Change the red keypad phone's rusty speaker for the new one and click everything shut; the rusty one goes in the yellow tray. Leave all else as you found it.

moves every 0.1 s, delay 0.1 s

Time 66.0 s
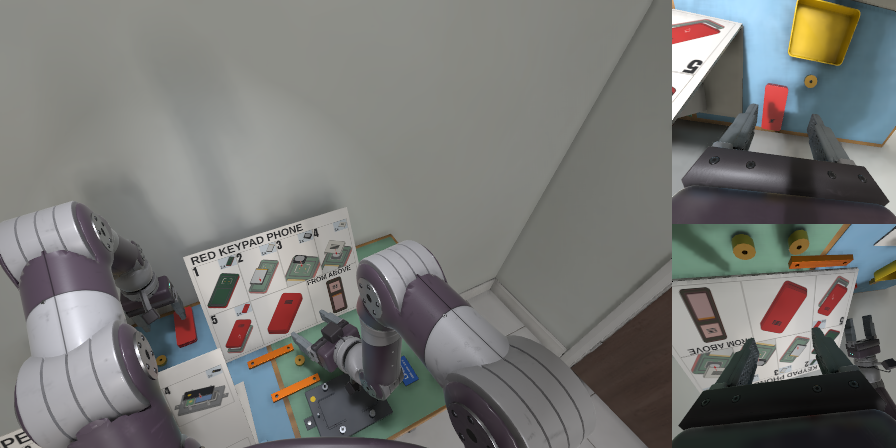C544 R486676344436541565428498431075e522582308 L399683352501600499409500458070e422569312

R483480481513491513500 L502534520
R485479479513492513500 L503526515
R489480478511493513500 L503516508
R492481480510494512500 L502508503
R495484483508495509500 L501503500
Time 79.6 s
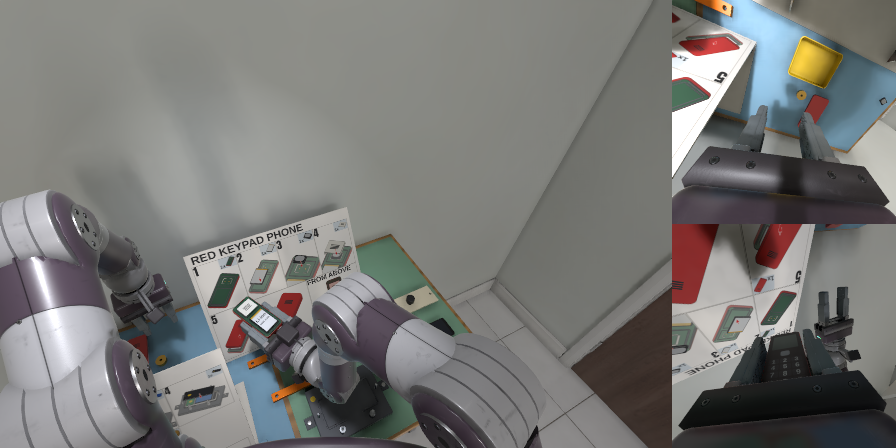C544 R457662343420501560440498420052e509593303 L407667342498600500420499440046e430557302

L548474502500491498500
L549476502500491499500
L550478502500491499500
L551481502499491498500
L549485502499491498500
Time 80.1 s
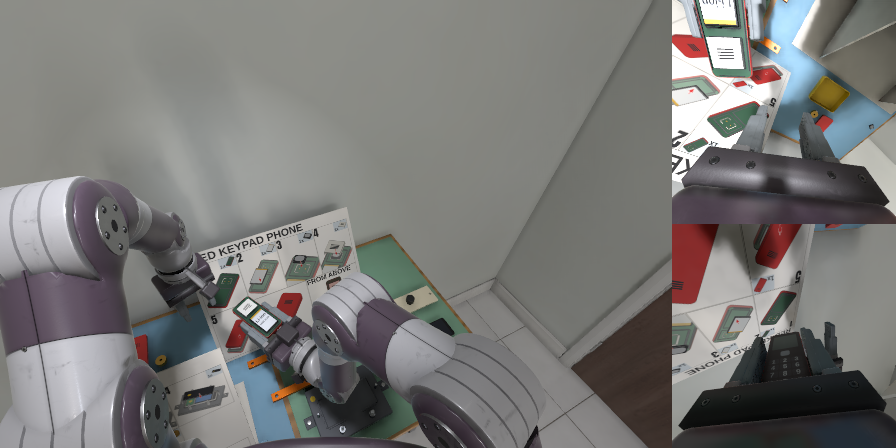C544 R457662343420501560440498420052e508593303 L432653343499600500431499428046e446547295

L546489502500491499500
L538498501500494499500
L528506501500496498500
L515508501
L505507500
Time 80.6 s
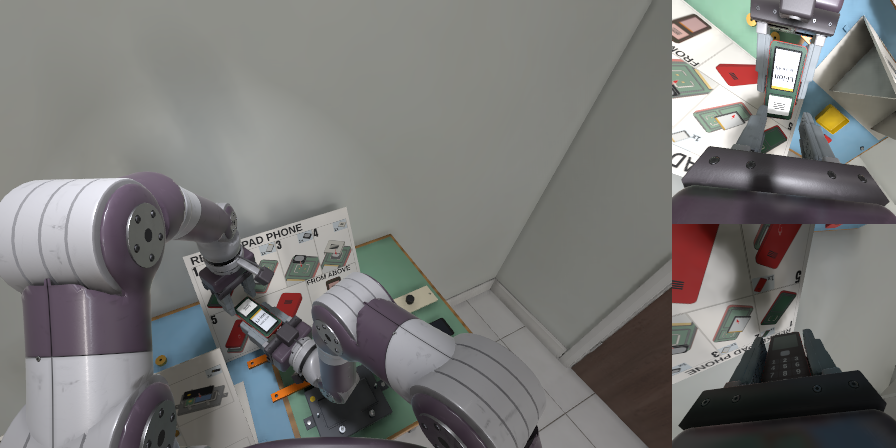C544 R457662344420501560440498420052e508593303 L453650344500600499441499419046e454546294

L501504499
L501502499
hold
L501500499
hold
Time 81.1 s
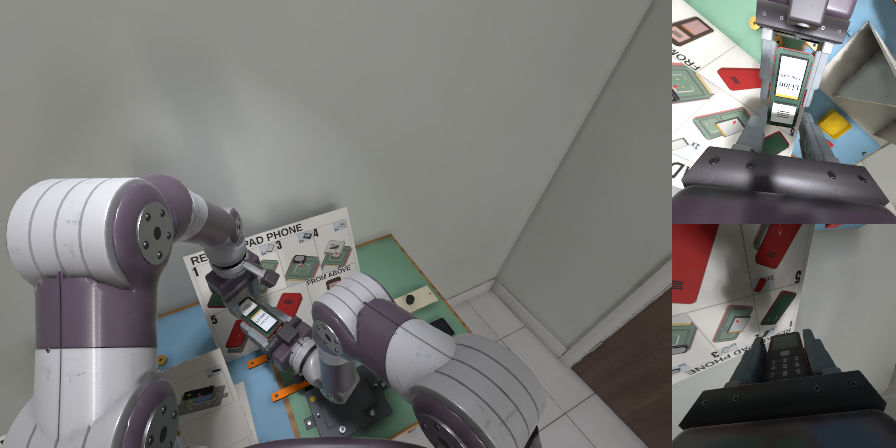C544 R457662343420501560440498420052e508593303 L455653345501600499442500419046e455547295

hold
hold
L501503499500500501497
L500507500
L500508500
L501507500
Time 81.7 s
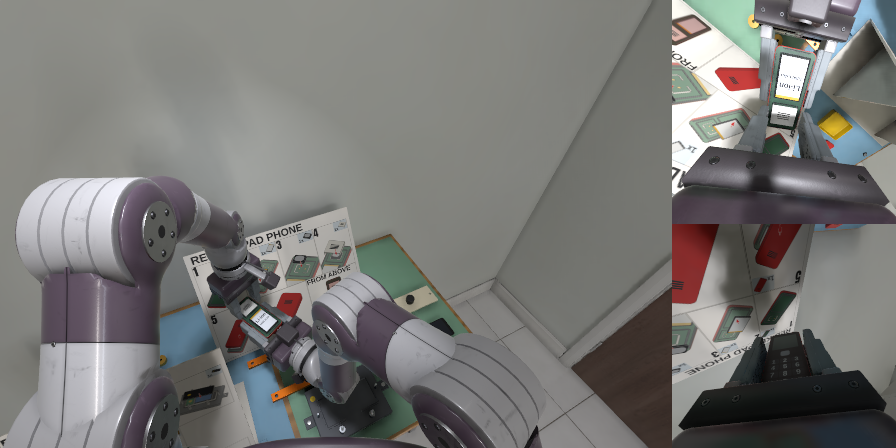C544 R457662343420501560440498420052e508593303 L454655345500600499442499419043e455548296

L501504499
hold
hold
L501499499501500500460
L501499499500500500460
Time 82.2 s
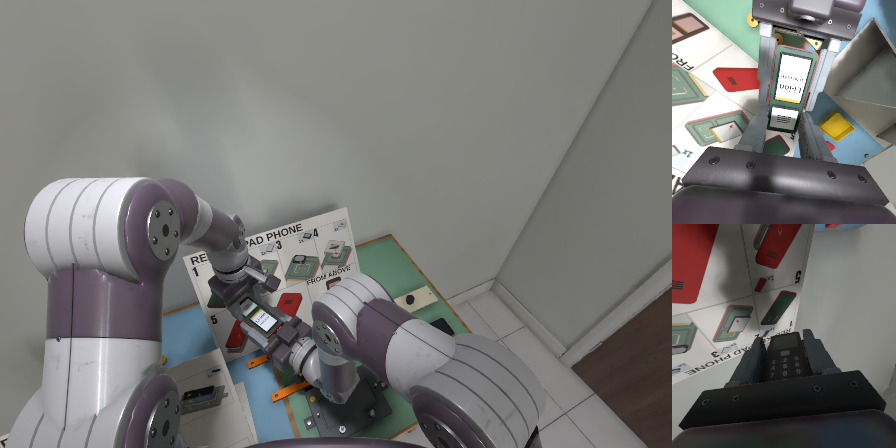C544 R457662343420501560440498420052e508593303 L454657345500600499442499419042e455549298

L501499499500500500467
hold
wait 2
L501497499
L501495499
L501492499
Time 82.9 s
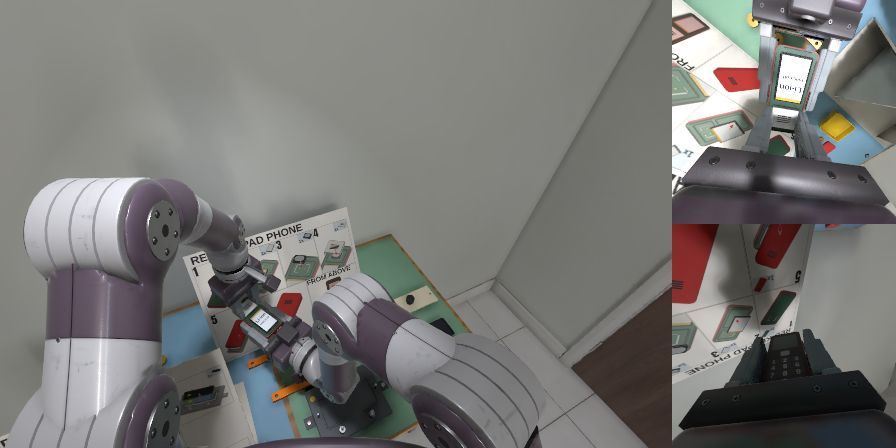C544 R457662343420501560440499420052e508593303 L454657345500600500442500419033e455549298

L498490498
L487493496500501500500
L474497494500503500500
L461502491500506500500
L452507490500507501500
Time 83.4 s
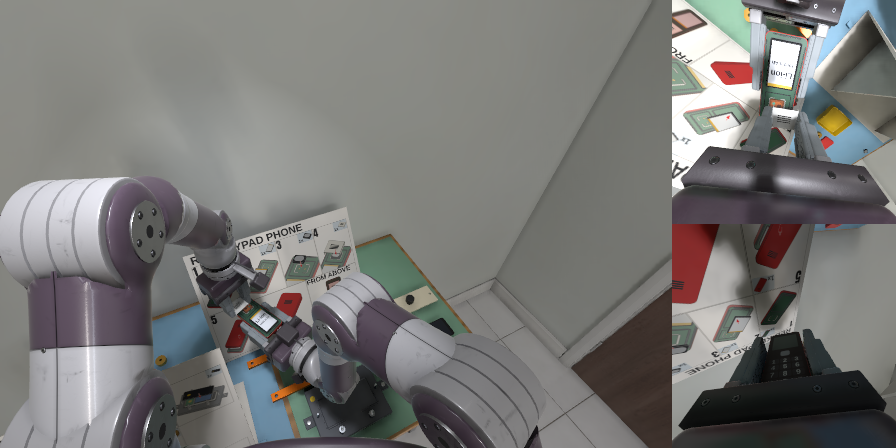C544 R457662343420501560440498420052e508593303 L448654344501600500440500420033e452547295

L449510489500508501500
L449511489500508502500
L450512489500508502500
L450513489500508502500
L450515489500508502500
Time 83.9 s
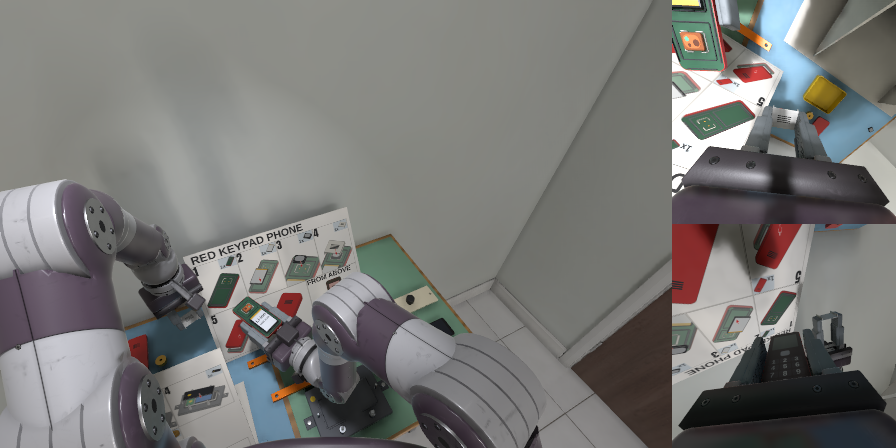C544 R457662343420501560440498420052e509593303 L421659339501600500429501430033e439550296

L451516489500508501500
L451518490500508501500
L452519490500508502500
L453521490500508502500
L454523490501508502500
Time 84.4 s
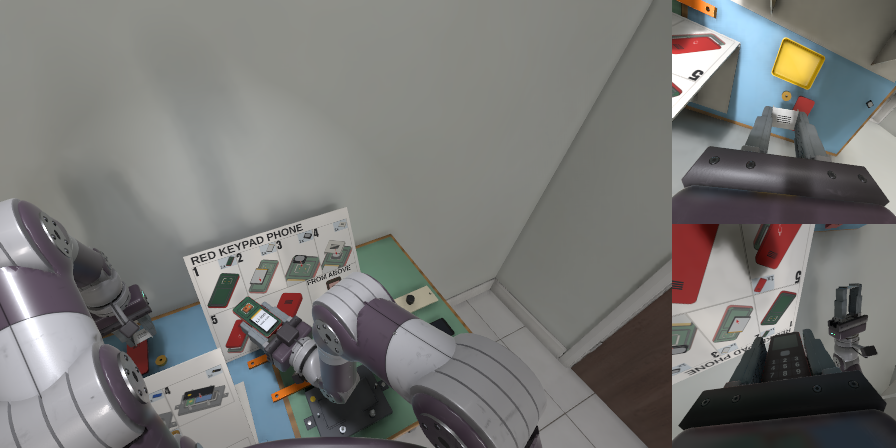C544 R458662343420501560440498420052e509593303 L394669335501600500419501441033e422559299

L456526490501507501500
L457529490500507501500
L459533491500507502500
L463535492500506502500
L471538493501504502500
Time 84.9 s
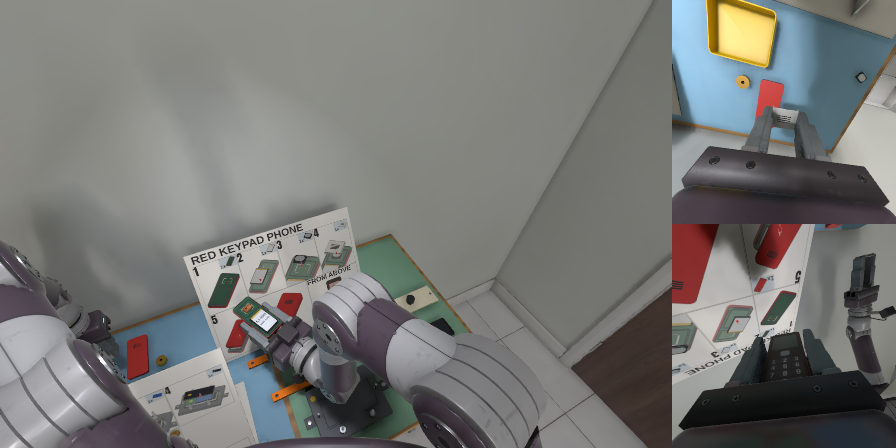C544 R458662343420501560440498420052e509593303 L370684330501600501412501453033e405575300

L478539495501503502500
L487535497
L494529498
L498519499
L501511499
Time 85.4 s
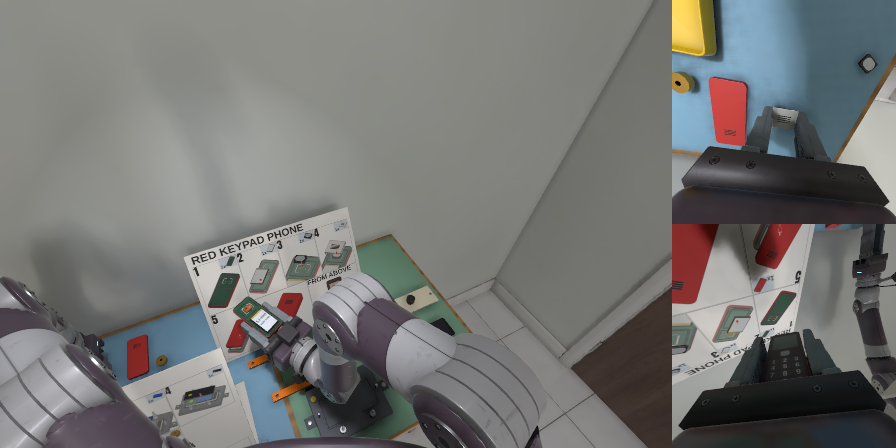C544 R458662343420501560440498420052e509593303 L359704328500600501410500457033e396593301

L501505499500500500500
L501502500500500500510
hold
L501500499
hold
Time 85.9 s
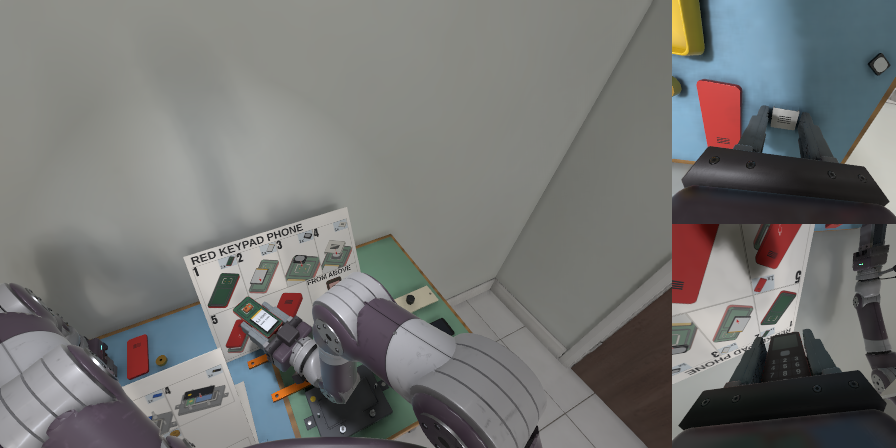C544 R458662343420501560440498420052e509593303 L359708328499600501410500457043e395596302

hold
hold
L501493499
L502486499500500500523
L505477500
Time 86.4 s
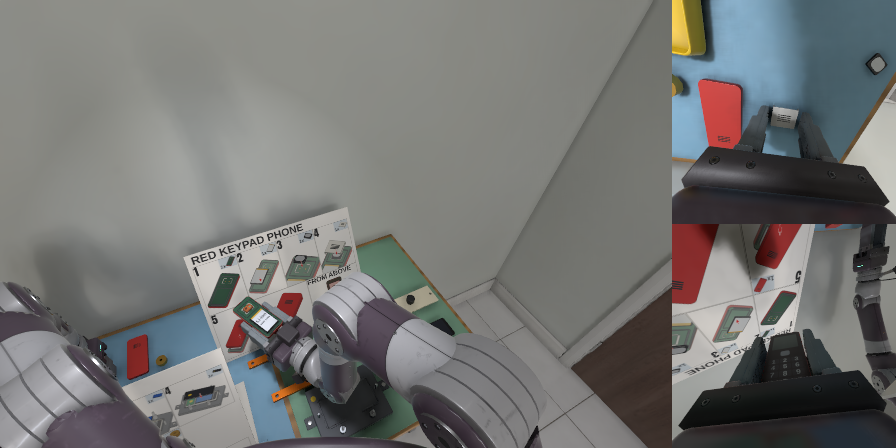C544 R458662343420501560440498420052e509593303 L359706328499600501410500457043e395595301

L509470501
L518463503500498500500
L528460505500496499500
L536461506500495499500
L540463506500494499500
